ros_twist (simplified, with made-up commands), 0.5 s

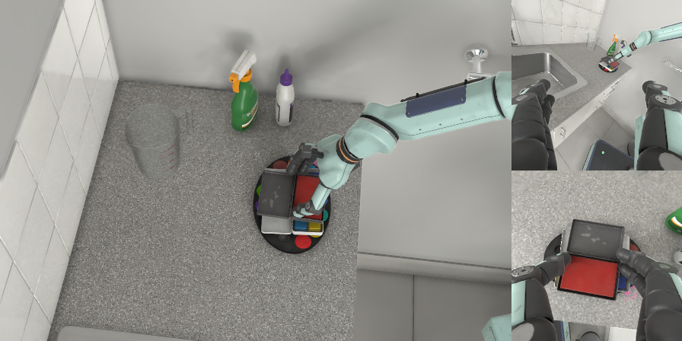R 529 -582 988, 48 -14 -87, -21 -98 4, 83, tips 0 -57 177, 15 43 178, -15 54 179. L 498 64 1181, 25 -90 -35, -85 -37 37, 152, tips 0 92 177, 15 -91 178, -15 -91 178. Camera 797 239 2419, -11 -52 -85, -98 19 1

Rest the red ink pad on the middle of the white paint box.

right_twist: {linear: {x: -0.001, y: -0.012, z: -0.019}, angular: {x: 0.12, y: 0.04, z: 0.00}}
right_gripper: {position: 0.068}
right_thumb: {thumb_x: 0.000, thumb_y: 0.000, thumb_z: 0.000}
right_index: {index_x: 0.000, index_y: 0.000, index_z: 0.000}
right_middle: {middle_x: 0.000, middle_y: 0.000, middle_z: 0.000}
left_twist: {linear: {x: 0.000, y: 0.000, z: 0.000}, angular: {x: 0.00, y: 0.00, z: 0.00}}
left_gripper: {position: 0.152}
left_thumb: {thumb_x: 0.000, thumb_y: 0.000, thumb_z: 0.000}
left_index: {index_x: 0.000, index_y: 0.000, index_z: 0.000}
left_middle: {middle_x: 0.000, middle_y: 0.000, middle_z: 0.000}
